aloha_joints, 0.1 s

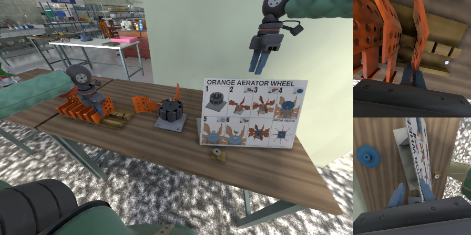R joints 125 38 -109 102 -57 94 -46, 709 -146 298, -14 -4 -99, -96 -25 15, 40. L joints 128 98 -122 127 89 -97 31, 499 566 68, 0 0 -100, 1 -100 0, 7. Torso joints 509. Base. Camera 140 27 476, 72 21 -66, 28 -96 0
[2.233, 1.713, -2.127, 2.220, 1.559, -1.700, 0.542, 0.06, 2.186, 0.669, -1.908, 1.779, -0.997, 1.646, -0.799, 0.36, 0.509, 0.000, 0.000, 0.000]

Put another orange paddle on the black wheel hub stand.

[2.235, 1.713, -2.121, 2.219, 1.564, -1.706, 0.542, 0.00, 2.186, 0.669, -1.908, 1.779, -0.997, 1.646, -0.799, 0.36, 0.509, 0.000, 0.000, 0.000]
